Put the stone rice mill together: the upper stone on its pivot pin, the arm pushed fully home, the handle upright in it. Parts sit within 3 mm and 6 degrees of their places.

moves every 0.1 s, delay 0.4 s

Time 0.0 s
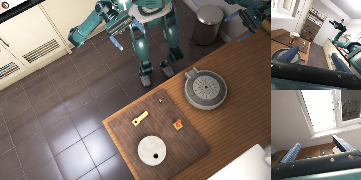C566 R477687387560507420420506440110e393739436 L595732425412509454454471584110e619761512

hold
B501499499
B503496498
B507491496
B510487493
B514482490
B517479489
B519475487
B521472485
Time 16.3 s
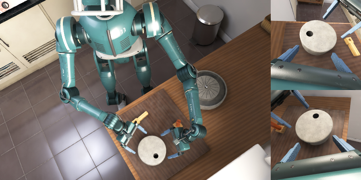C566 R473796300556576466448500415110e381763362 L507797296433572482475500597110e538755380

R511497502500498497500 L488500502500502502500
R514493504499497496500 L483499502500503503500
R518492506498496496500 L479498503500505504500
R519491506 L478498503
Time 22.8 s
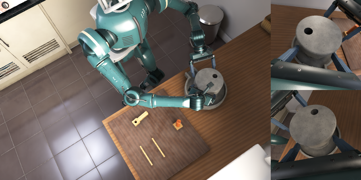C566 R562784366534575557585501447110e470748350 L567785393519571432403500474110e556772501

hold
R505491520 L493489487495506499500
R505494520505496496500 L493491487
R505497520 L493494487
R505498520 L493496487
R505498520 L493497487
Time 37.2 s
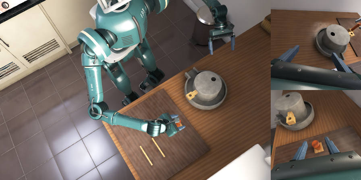C566 R528792327563571532546500411054e424758336 L593773420512571431402500483110e559747527

hold
R500500500500500500460
R500500499500500500460
R500500499500500500460
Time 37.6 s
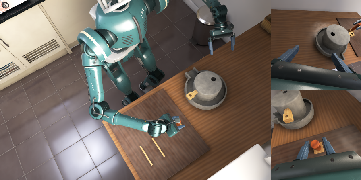C566 R529796328563571532546500411044e425760337 L593773420512571431402500483110e559747527

R500500500500500500467
hold
hold
hold
hold
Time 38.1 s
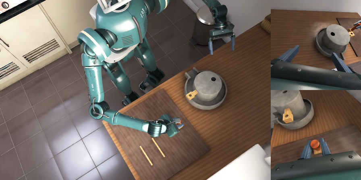C566 R529796327563571532546500411023e425760337 L593773420512571431402500483110e559747527

R500493500
R500485500
R501477503e501496498
R503472508
R507465516
R511459523
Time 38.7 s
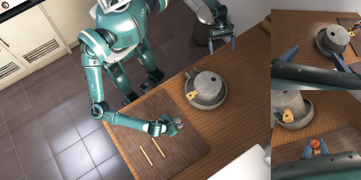C566 R529795327563571532546500411022e425760337 L593773420512571431402500483110e559747527

R516461534
R520468541
R522479546501500500500
R523488548
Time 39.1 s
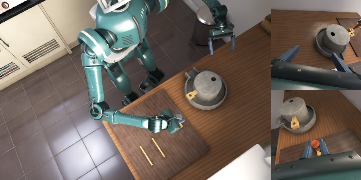C566 R530783331563571532546500411022e425757336 L593773420512571431402500483110e559747527

R521495543
R517500536
R513503526
R509503518
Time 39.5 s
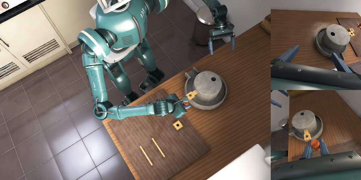C566 R539770347563571532545500411022e433754335 L593773420512571431402500482110e559747527

R505501509
hold
hold
R499500500500501500500
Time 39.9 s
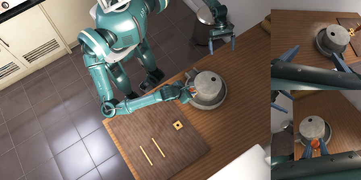C566 R546769362563571532545501411022e441756338 L593773420512571431402500483110e559747527

hold
hold
hold
R500504499
